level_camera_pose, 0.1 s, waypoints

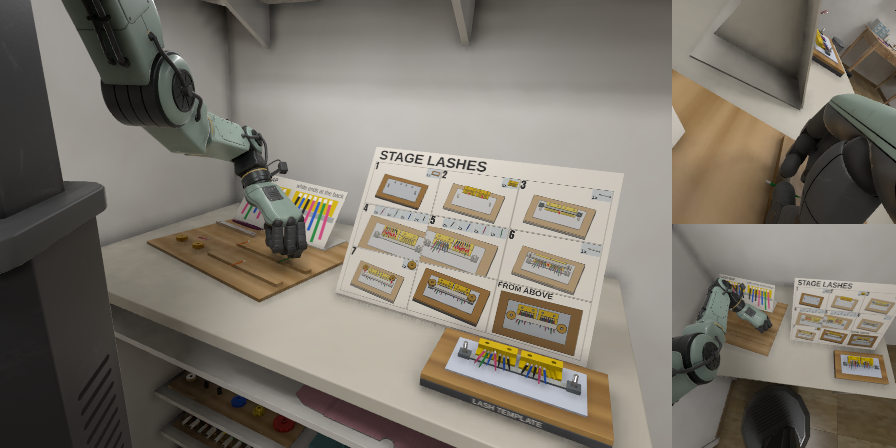R -99 361 843, 3 100 -2, 66 -4 -75, 0, tips 22 43 129, 24 70 130, 8 52 89, -13 48 80. Base. Camera 384, 1 32 95, 100 -3 0
R475590461503600498566496425000t500500500i500500500m500500500r500500500 B500500500

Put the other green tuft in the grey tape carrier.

R476593461503600498567496426001
